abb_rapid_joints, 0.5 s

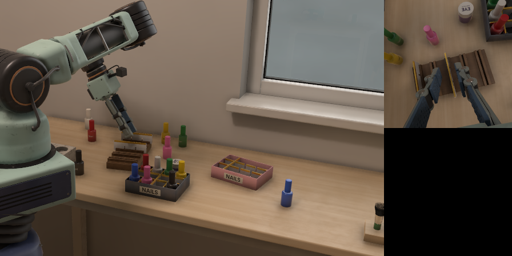R joints -10 77 66 82 -92 92 -40, 512 313 96, 31 -39 -87, -77 -64 1, 30. Torso joints 392. Camera -329 -894 637, 64 69 -34, 75 -66 4
MoveAbsJ [-10.3,76.9,66.3,82.2,-92.2,92.0,-39.8], vmax, fine, tool0;
g_MoveTo 30.0;
Set_torso [392.0];

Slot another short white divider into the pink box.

MoveAbsJ [-11.2,79.2,63.7,81.3,-93.6,89.3,-38.9], vmax, fine, tool0;
